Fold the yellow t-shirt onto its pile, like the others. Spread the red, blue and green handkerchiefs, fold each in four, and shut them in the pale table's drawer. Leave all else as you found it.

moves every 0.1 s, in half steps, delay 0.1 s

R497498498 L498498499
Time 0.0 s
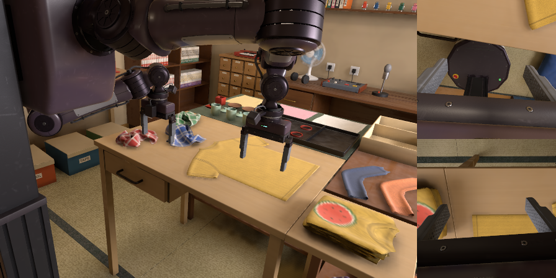C523 R545593438500600500415500553110e531498370 L463601491500600500585500447110e383580465

B503498496
B512491485
L500500500 B523482471
B533475459
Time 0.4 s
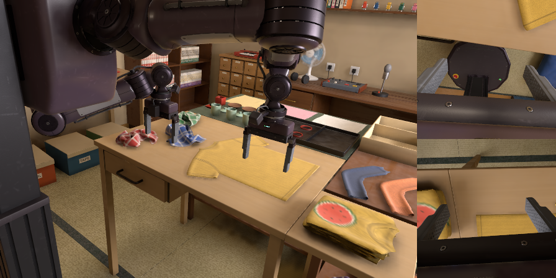C523 R550592433500600500418500557110e535497367 L471601490500600500582500443110e391580469

B540469450
R504502501 B543465444
B544464443
B541466446
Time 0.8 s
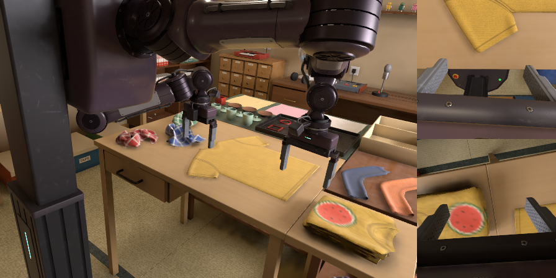C523 R576593417499600500428500570110e548498353 L507602486499600500572500430110e423580478

B536471453
B529478463
B519485475
B508494489
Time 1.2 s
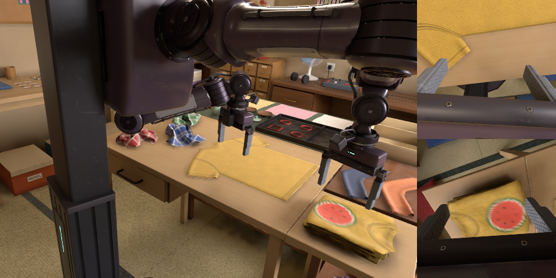C523 R591593402499600500437499578110e555498342 L531602479499600500563501422110e445580481

hold
hold
hold
hold
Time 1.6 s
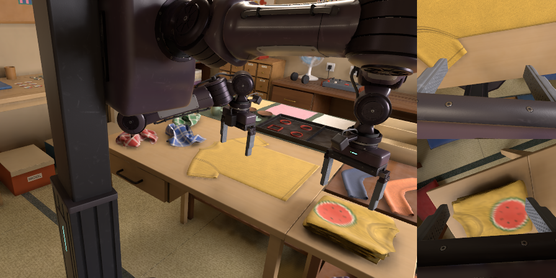C523 R589592402500600500437500578110e555498342 L529601479500600500563500422110e446580481

hold
hold
hold
hold
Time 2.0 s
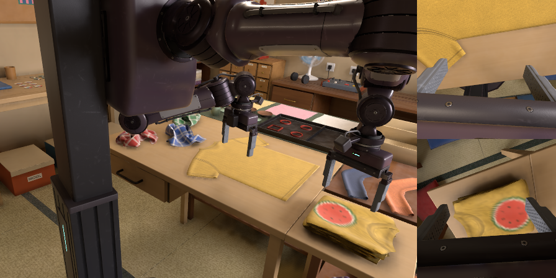C523 R590593401500600500437500578110e555498342 L531601478499600500563500422110e446580481

hold
hold
hold
R498502499
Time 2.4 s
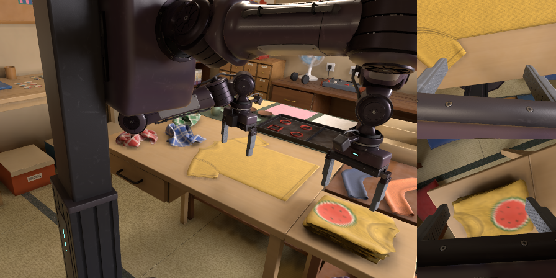C523 R590593401500600500437500578110e555498342 L530601479500600500563500422110e446580481

R497504498501502498500
R497506498502502497500e496508495
R496510499505502496500e495504497
R494514501505502496500e494508494
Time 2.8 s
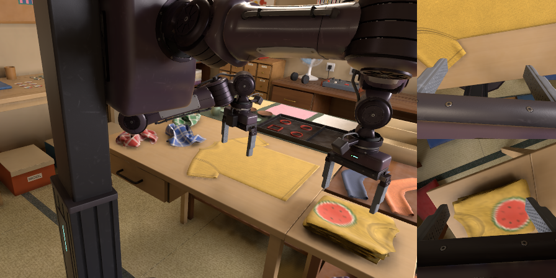C523 R590595401501600502438499579110e554499341 L530601478500600500563500422110e446580481

R495518504505504496500e494516491
R493522507506504494500e490520489
R492524512509502494500e491520492
R490524520509502494500e494526494
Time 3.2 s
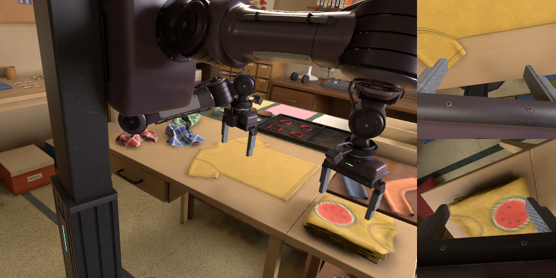C523 R589600403505600507440497580110e553503339 L531601479500600500563500422110e446579481

R486528525509502494500e496534495
R483530534510500495500e495540497
R480528542510498495500e498540499
R479526551510498495500e505540508
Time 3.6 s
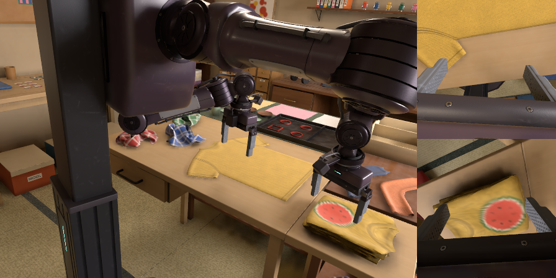C523 R586607410508599514440494580110e552510338 L530601479500600500563500422110e446580481

R477526564513496492500e507542512
R470528571513494492500e510546518
R470520571512494493500e513538520
R470512571512492493500e517528525
